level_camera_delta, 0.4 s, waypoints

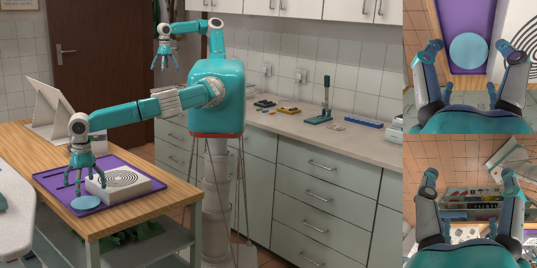R -199 422 2394, 0 100 0, -9 0 -100, 126, tips 0 -73 123, 72 0 123, 0 72 123, -72 0 123. L -383 631 1313, 1 100 1, 8 -1 100, 112, tips 0 63 123, 63 0 124, 0 -63 124, -63 0 123. Base. Camera 710, 0 32 95, 100 -1 0

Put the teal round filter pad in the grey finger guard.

Ri500500500r500500500 L497563500500500500501t500500500i500500500m500500500r500500500 B500500500
